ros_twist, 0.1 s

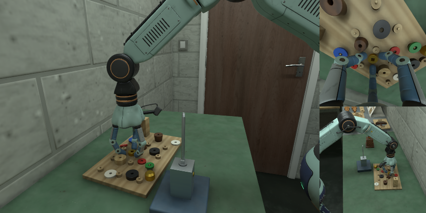R 511 265 887, -1 -1 -100, -39 92 0, 33, tips 0 -24 147, 21 12 147, -21 12 147. Base. Camera 133 633 1190, 56 -77 -30, -82 -58 -2

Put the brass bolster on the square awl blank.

twist: {linear: {x: 0.000, y: 0.000, z: 0.000}, angular: {x: 0.00, y: 0.00, z: 0.00}}
gripper: {position: 0.031}
thumb: {thumb_x: 0.000, thumb_y: 0.017, thumb_z: -0.002}
index: {index_x: -0.012, index_y: -0.013, index_z: 0.002}
middle: {middle_x: 0.017, middle_y: -0.003, middle_z: 0.003}
cmd_vel: {linear: {x: 0.000, y: 0.000}, angular: {z: 0.00}}
